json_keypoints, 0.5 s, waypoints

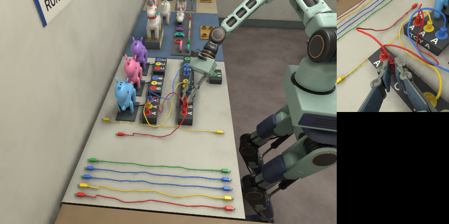R 483 23 78, 31 66 -69, 90 -43 0, 11. Base. Camera 419 800 749, 13 -70 -70, -98 -19 1
{"arm": {"points": [445.8, -55.9, 160.6, 469.4, 29.6, 78.3, 497.1, 16.3, 78.2]}, "base": [0.0, 0.0, 0.000]}

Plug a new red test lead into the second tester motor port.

{"arm": {"points": [446.0, -56.5, 152.2, 474.2, 26.8, 69.9, 492.4, 18.1, 69.8]}, "base": [-0.1, 0.0, 0.000]}
